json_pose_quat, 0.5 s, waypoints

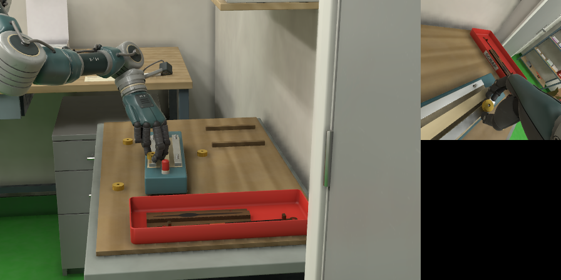R 449 -286 82, -1 -1 -100, 46 -89 0, 31, tips 15 24 125, 24 69 125, 6 70 126, -10 39 63, -21 39 58. Base. Camera 415 -1785 623, 10 94 -32, 99 -11 0
{"arm": {"position": [0.449, -0.286, 0.082], "rotation": [0.003, 0.971, 0.237, -0.005], "gripper": 0.031, "thumb": [0.015, 0.024, 0.125], "index": [0.024, 0.069, 0.125], "middle": [0.006, 0.070, 0.126], "ring": [-0.010, 0.039, 0.063], "little": [-0.021, 0.039, 0.058]}, "base": [0.000, 0.000, 0.000]}

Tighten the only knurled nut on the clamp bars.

{"arm": {"position": [0.449, -0.285, 0.082], "rotation": [0.004, 0.715, 0.699, -0.005], "thumb": [0.015, 0.024, 0.124], "index": [0.024, 0.070, 0.125], "ring": [-0.010, 0.040, 0.066]}, "base": [0.000, 0.000, 0.001]}
